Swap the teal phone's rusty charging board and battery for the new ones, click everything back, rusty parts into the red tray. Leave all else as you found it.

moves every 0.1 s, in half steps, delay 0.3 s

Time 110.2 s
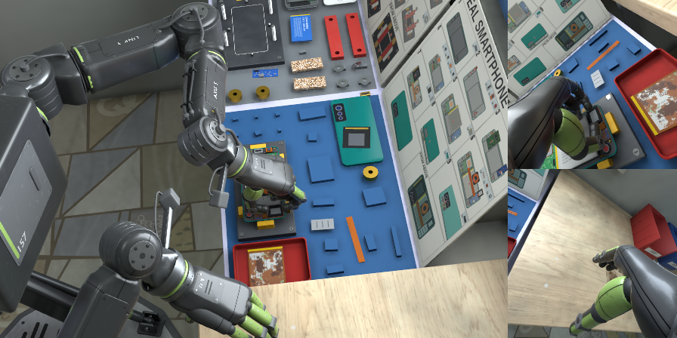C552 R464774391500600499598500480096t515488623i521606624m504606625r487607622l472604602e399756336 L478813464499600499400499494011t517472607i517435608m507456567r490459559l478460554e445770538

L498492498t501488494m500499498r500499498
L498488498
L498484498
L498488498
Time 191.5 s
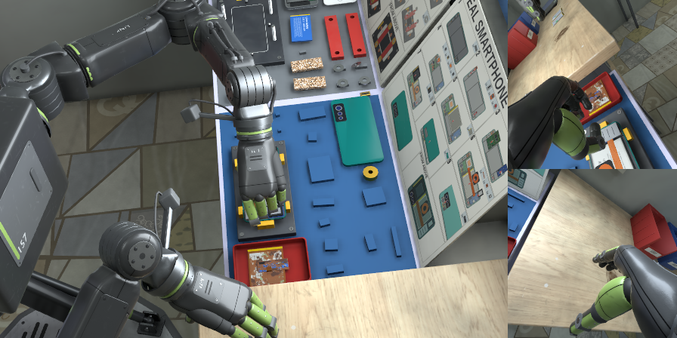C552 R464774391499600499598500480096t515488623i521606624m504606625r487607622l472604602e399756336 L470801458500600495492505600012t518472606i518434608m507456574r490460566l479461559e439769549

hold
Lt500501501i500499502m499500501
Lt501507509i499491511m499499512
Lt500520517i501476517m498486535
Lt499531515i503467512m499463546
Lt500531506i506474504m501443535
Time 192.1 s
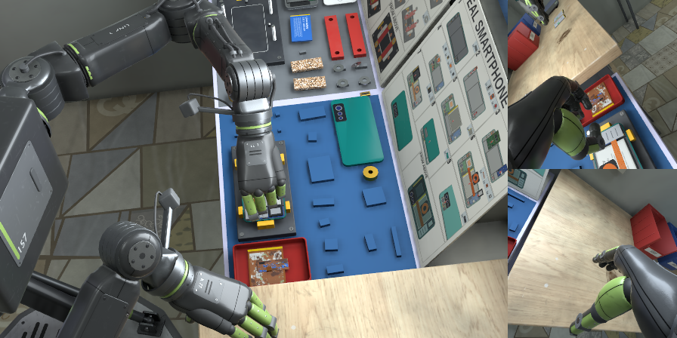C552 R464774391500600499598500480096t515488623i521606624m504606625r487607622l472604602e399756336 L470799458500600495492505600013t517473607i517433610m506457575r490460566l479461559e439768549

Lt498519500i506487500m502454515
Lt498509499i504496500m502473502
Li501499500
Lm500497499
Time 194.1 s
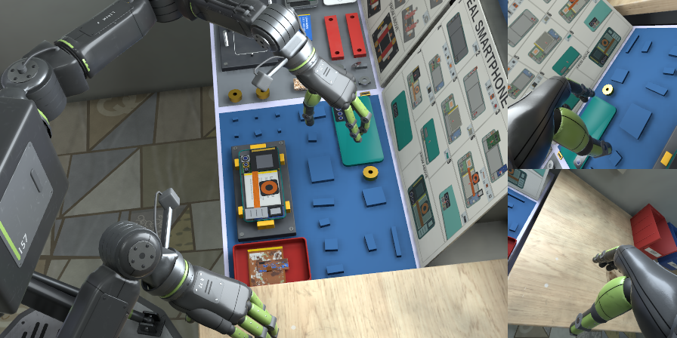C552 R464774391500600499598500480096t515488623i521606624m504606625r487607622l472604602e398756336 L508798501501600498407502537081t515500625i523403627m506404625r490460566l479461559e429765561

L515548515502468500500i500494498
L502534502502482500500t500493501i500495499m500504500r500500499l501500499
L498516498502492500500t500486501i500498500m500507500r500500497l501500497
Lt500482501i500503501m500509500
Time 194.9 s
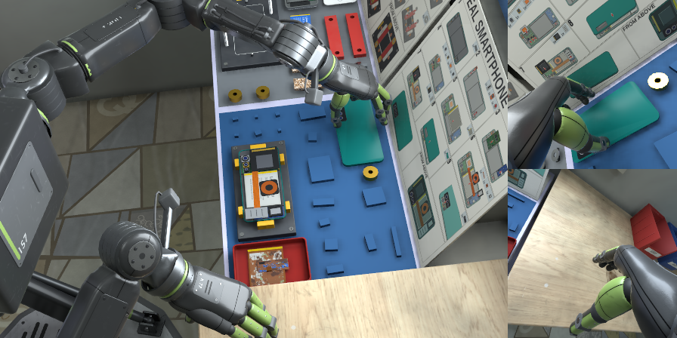C552 R464774391500600499598500480096t515488623i521606624m504606625r487607622l472604602e398756336 L518810513500600499400500493066t515489626i523404627m506411625r490460564l479461557e432767558

L496526492i501496498
L496522494i500494498
L496512496t500493501i500495499m500504500r500500499l500500499
Lt500486501i500498499m500507500r500500497l500500497
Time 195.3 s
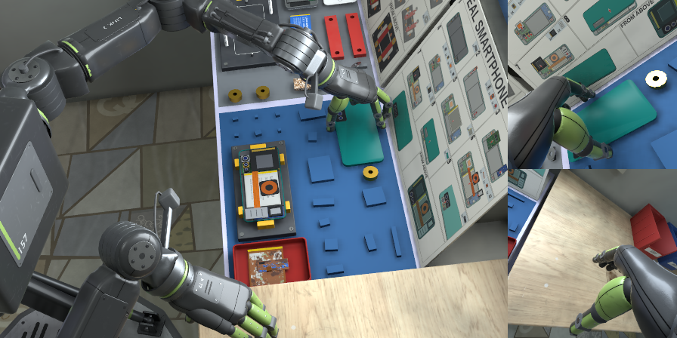C552 R464774391500600499598500480096t515488623i521606624m504606625r487607622l472604602e398756336 L518813512500600500400500491084t515503625i524405627m506403625r490460566l479461559e432768558

L498502498t500482501i500502500m500509500
Li500504501r500500497l501499497
Lt500495500i500499500m500504500r500500497
Lt500501499i500497499m500502500r500500497l501499498
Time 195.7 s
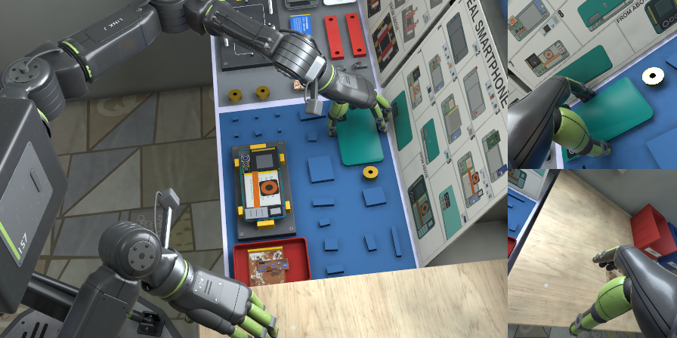C552 R464774391500600499598500480096t515488623i521606624m504606625r487607622l472604602e398756336 L518815512500600499400500491077t515497625i523403627m506407625r490460564l479461557e433769558

Lt500500499r500500497l500500498
Lt500498500m500503500r500499498l500500498
Lt500496500m500503500
Lt500495500r499498499
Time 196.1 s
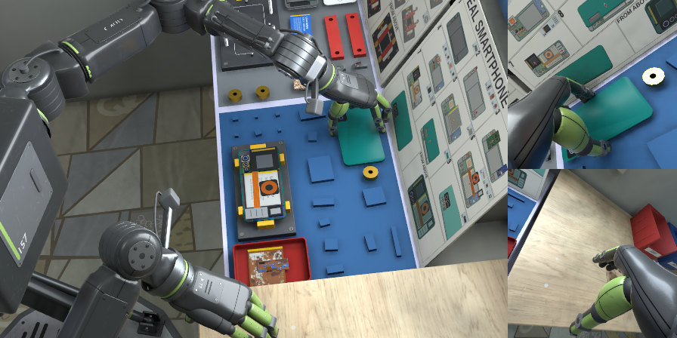C552 R464774391500600499598500480096t515488623i521606624m504606625r487607622l472604602e398756336 L518815512500600499400500491076t515497625i523405627m506407625r490460560l479460555e433769557

hold
Li500497498m500504500
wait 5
L496500498
L496496498
L498492498
L498488498
L498484498
L496480498
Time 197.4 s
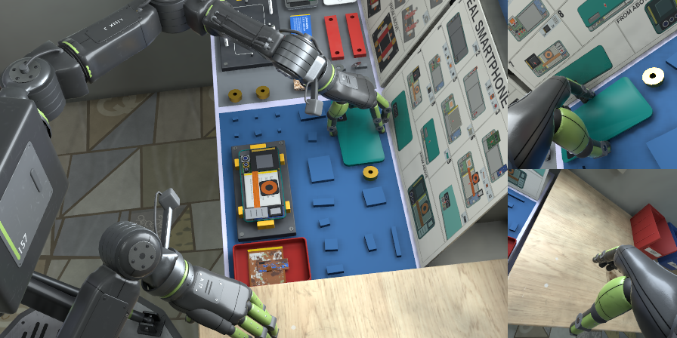C552 R464774391500600499598500480096t515488623i521606624m504606625r487607622l472604602e398756336 L518815512500600499400500491075t515497624i523406628m506408625r490458558l479460553e433769557

L496482498t499495500i501497498
hold
hold
L498500498
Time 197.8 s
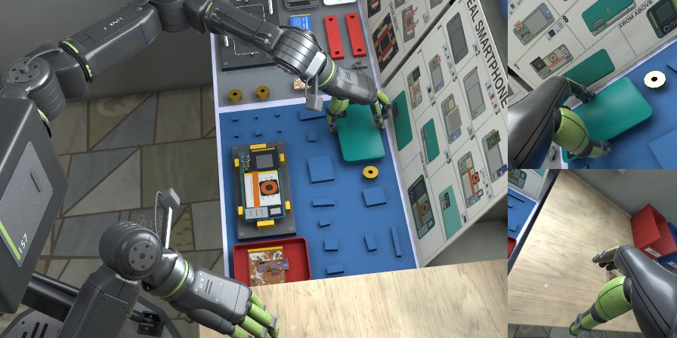C552 R464774391500600499598500480096t515488623i521606624m504606625r487607622l472604602e398756336 L518812512500600499400500491075t515497624i523406628m506408625r490458558l479460553e433768557

hold
L496488496
L494464494e496484502
L475454483
L448460464
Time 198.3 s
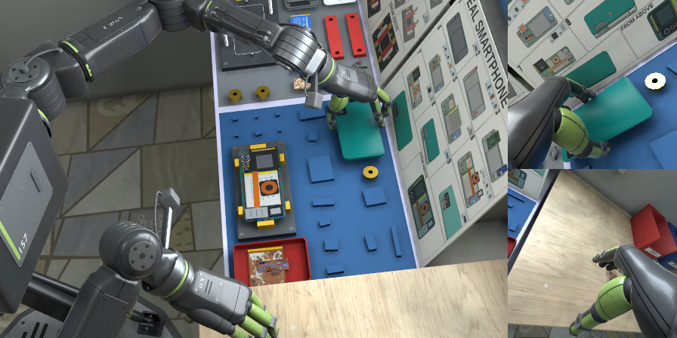C552 R464774391500600499598500480096t515488623i521606624m504606625r487607622l472604602e398756336 L518811512500600499400500491075t515497624i524406628m506408625r490458558l479460553e433768557

L428474451
L419484444500502500500
L417492440
L417496440
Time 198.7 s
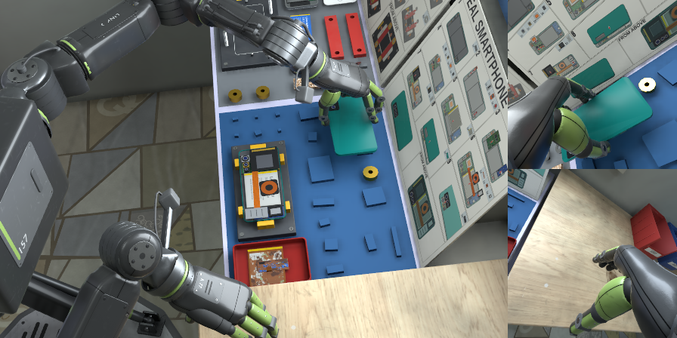C552 R464774391499600499598500480096t515488623i521606624m504606625r487607622l472604602e398756336 L512803508501600500400501491075t515497624i524406628m506408625r490458558l479460553e432764558

L415500440
L415506440500502502500e506494492
L419510442e508494492
L421512446e511500487
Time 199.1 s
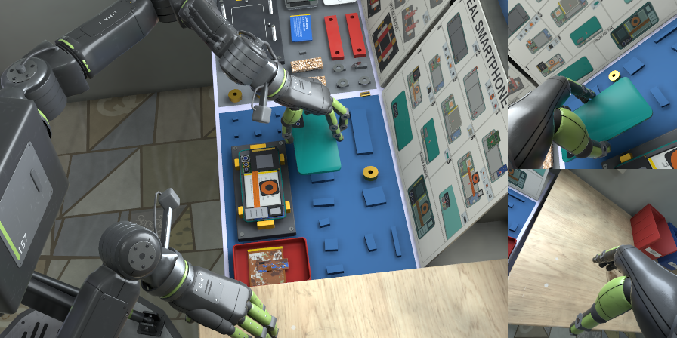C552 R464774391499600499598500480096t515488623i521606624m504606625r487607622l472604602e398756336 L495801496501600500400501492075t515497624i524406628m506408625r490458558l479460553e431763559

L438518455e511504487
L463526472t501495501i500496498
L481522485
L492512494
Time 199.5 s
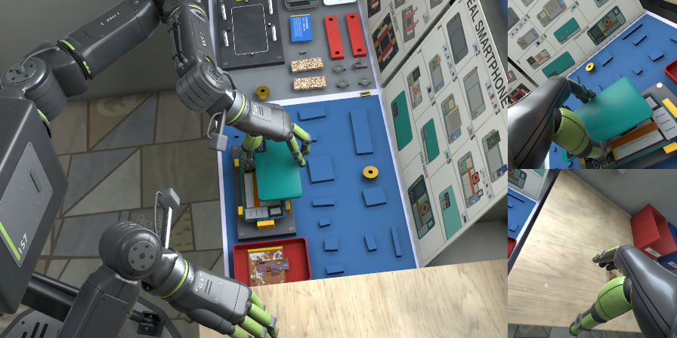C552 R464774391499600499598500480096t515488623i521606624m504606625r487607622l472604602e398756336 L479802485501600499400501493075t515497624i524406628m506408625r490458558l479460553e434762555

L496502498
hold
L498498498
L498500496500502500500
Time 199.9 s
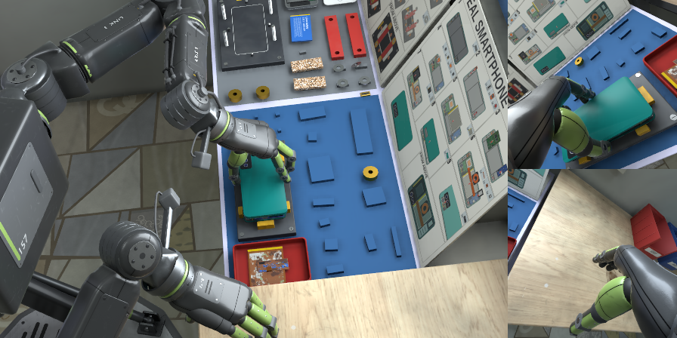C552 R464774391499600499598500480096t515488623i521606624m504606625r487607622l472604602e399757336 L472807480500600499400500493075t515496625i523406628m506408625r490458558l479460553e436763553

L498504496
L498508496500502500500
L498508496
L496506496
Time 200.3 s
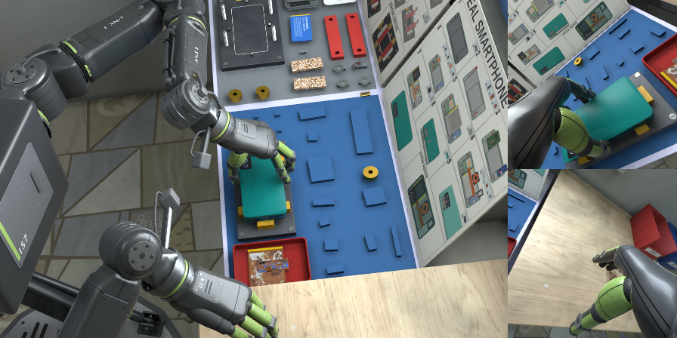C552 R464774391500600499598500480096t515488623i521606624m504606625r487607622l472604602e399757336 L472807480500600499400500494075t516496625i523406628m506408625r490458558l479460553e436763553

hold
L498500498
hold
L498500498t499495500
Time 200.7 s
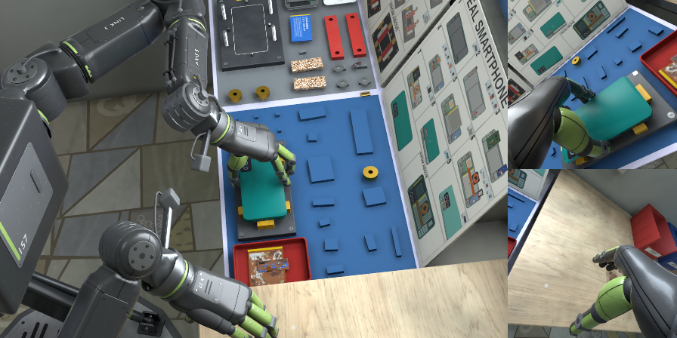C552 R464774391500600499598500480096t515488623i521606624m504606625r487607622l472604602e399757336 L472808479500600499400500494075t515497625i523406628m506408625r490458558l479460553e436764553

Lt499498500i500498499m500502500
Lt501500500i500499500m500501500
Lt500501500i500498500m500498500
hold
Lm500499500
L498498498
L498490498
L498478498
L506478498500500498500t500504500i500497499m500497500r500500502l500500502
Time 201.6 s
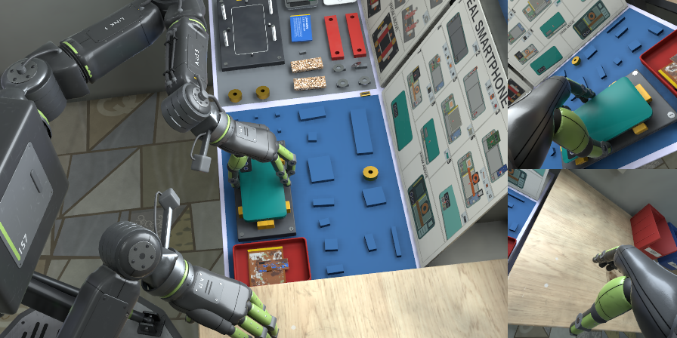C552 R464774391500600499598500480096t515488623i521606624m504606625r487607622l472604602e399757336 L472809479500600499400500495077t515498625i523406628m506406625r490458558l479460553e436764553

L522488501r500500503l500501504
L532496503502500496500t500504500i501498498r500499503
L536500502502500496500i501494498r500500502l501501504
L534500500500500496500i501497498r500500502
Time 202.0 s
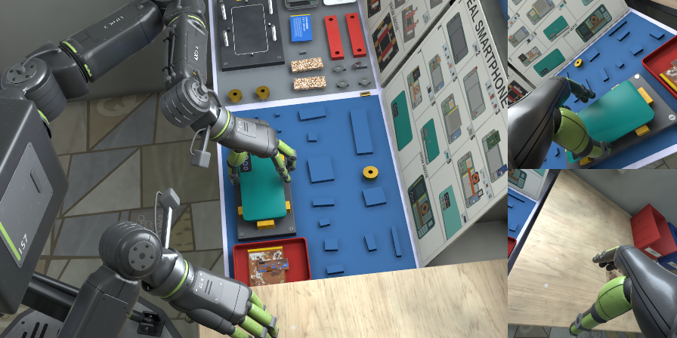C552 R464774391500600499598500480096t515488623i521606624m504606625r487607622l472604602e399757336 L473805479501600499400501494079t515499625i523406628m506405625r490458559l479460553e436763553

L534500500500500496500i500500499r500500502l500500502
L526500501i500501500r500500502l500500501
L510500500500500498500r500501501
Lr500501501
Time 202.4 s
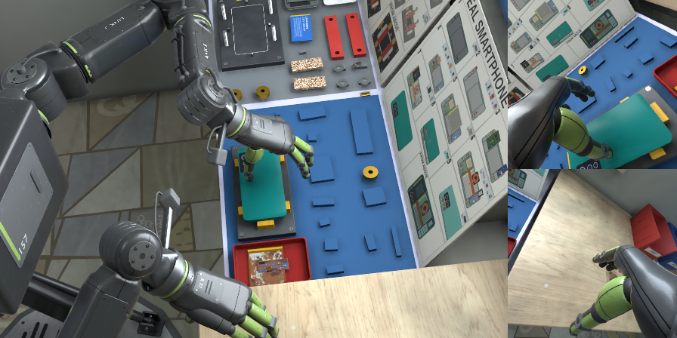C552 R464774391500600499598500480096t515488623i521606624m504606625r487607622l472604602e399757336 L481805480503600500400503494085t515503625i524402626m506403625r490458563l479461558e436763552

hold
Lr500501501
L498502498
L498506498r500501501
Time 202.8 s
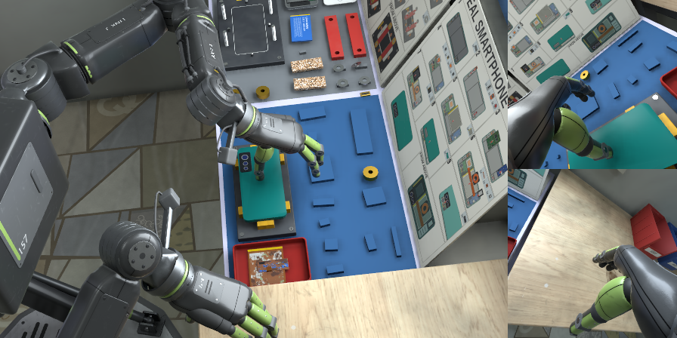C552 R464774391500600499598500480096t515488623i521606624m504606625r487607622l472604602e399757336 L485805480504600500400504495085t515503625i524403626m506403625r490458564l479461559e437764552

L498508498
L498508498
L498508498
L498510500
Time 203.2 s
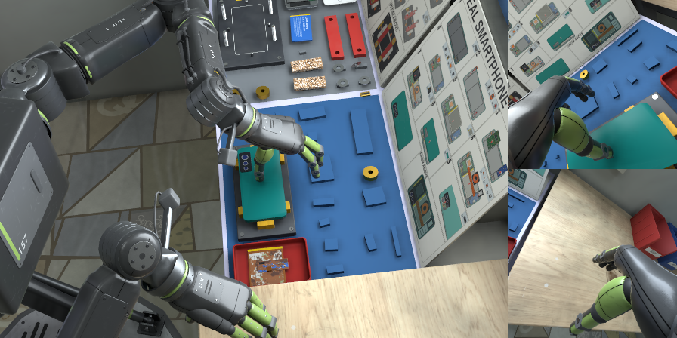C552 R464774391500600499598500480096t515488623i521606624m504606625r487607622l472604602e399757336 L484806480504600500400504495085t515503625i524403626m506403625r490460566l479461559e437764552

L498514500
L496518498t500499500
L496520498
L496524498
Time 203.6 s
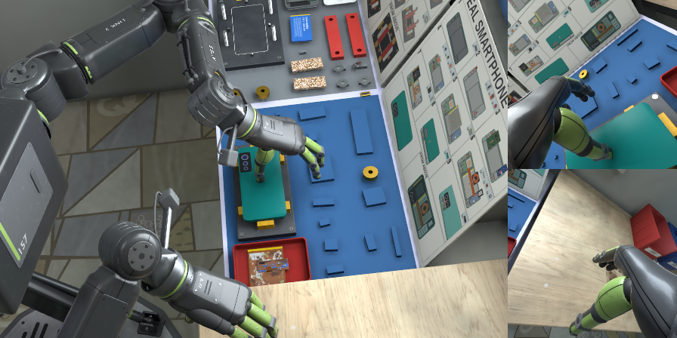C552 R464774391500600499598500480096t515488623i521606624m504606625r487607622l472604602e399757336 L485806480504600499400504494086t515504624i524403626m506403625r490460566l479461559e437765552

hold
L494524500t501497500
hold
hold
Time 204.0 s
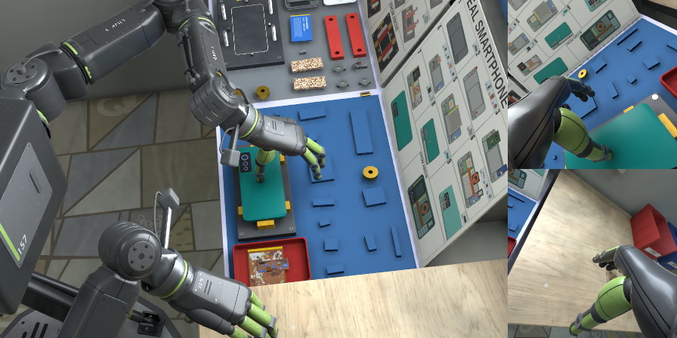C552 R464774391500600499598500480096t515488623i521606624m504606625r487607622l472604602e399757336 L485807480503600499400503494087t514505624i524403626m506403625r490460566l479461559e437765552

Lt501496501
L494512498e494500506
L494494498
L496480498
L498472498
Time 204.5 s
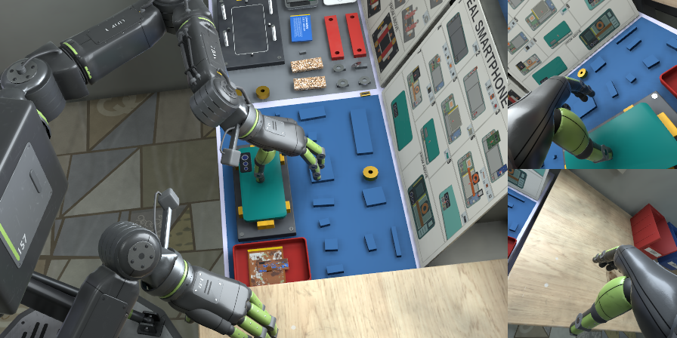C552 R464774391500600499598500480096t515488623i521606624m504606625r487607622l472604602e399757336 L485807480502600499400502494086t515504624i524403626m506403625r490460566l479461559e437765552

L496464498t500501500
L496448498t500502500
L484436501
L458430508
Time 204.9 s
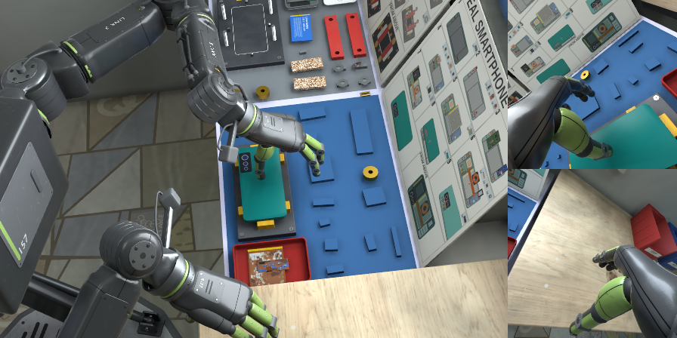C552 R464774392499600499598500480096t515488623i521606624m504606625r487607622l472604602e399757336 L485804481504600500400504495083t515501624i524403626m506403625r490460566l479461559e437763552

L433436515e473472527
L415452520e466478538
L409464520e466486538
L411468520e466488536
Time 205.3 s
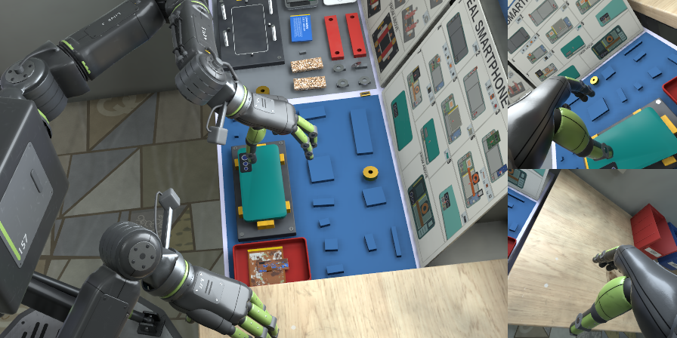C552 R464774391499600499598500480096t515488623i521606624m504606625r487607622l472604602e398756336 L481791482505600500400505495085t515503624i524403626m506403625r490460566l479461559e436758553

L423474518
L440480511
L464488506
L484496501
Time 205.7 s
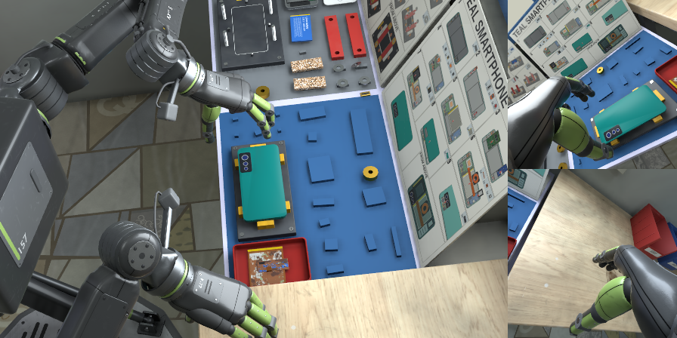C552 R464774391500600499598500480096t515488623i521606624m504606625r487607622l472604602e398756336 L462782487505600500400505494085t515503624i524403626m506403625r490460566l479461559e429752558

hold
hold
hold
hold
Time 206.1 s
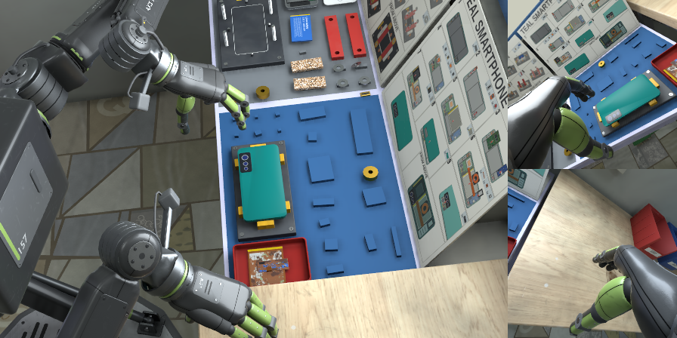C552 R464774391500600499598500480096t515488623i521606624m504606625r487607622l472604602e399756336 L454779489505600500400505494085t515503624i524403626m506403625r490460566l479461559e427751560

hold
hold
hold
hold
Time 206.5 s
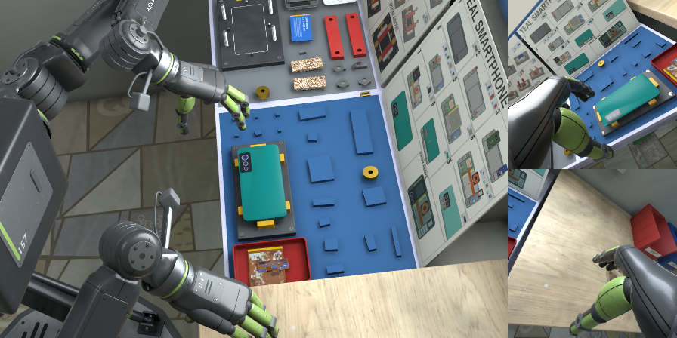C552 R464774391500600499598500480096t515488623i521606624m504606625r487607622l472604602e399756336 L454779489505600500400505494085t515503624i524403626m506403625r490460566l479461559e427750560

hold
hold
hold
hold
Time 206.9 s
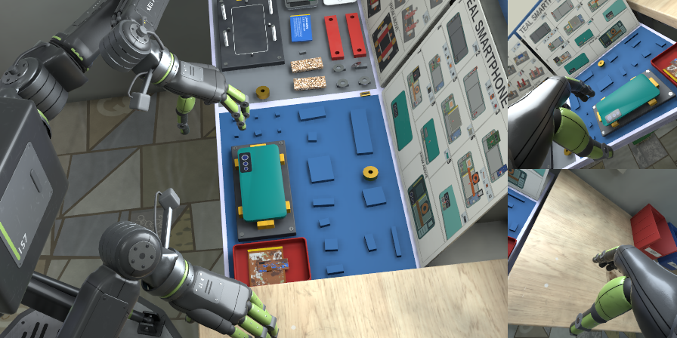C552 R464774391500600499598500480096t515488623i521606624m504606625r487607622l472604602e399756336 L454779489504600500400504494085t515503624i524403626m506403625r490460566l479461559e427750560

done
